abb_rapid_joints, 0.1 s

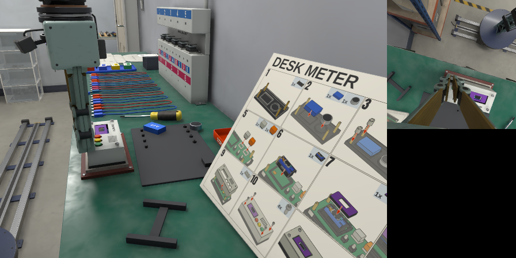R joints -14 39 110 0 30 135, 732 173 79, 0 0 -100, -86 51 0, 8. Torso joints 146. Base. Camera 1214 -178 346, -48 79 -40, 85 52 1
MoveAbsJ [-13.8,39.2,110.4,0.1,30.3,134.7], vmax, fine, tool0;
g_MoveTo 7.8;
Set_torso [146.2];
Set_base [0.0,0.0,0.0];

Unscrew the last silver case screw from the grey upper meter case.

MoveAbsJ [-13.6,39.3,109.9,0.2,30.6,114.9], vmax, fine, tool0;
g_MoveTo 5.2;
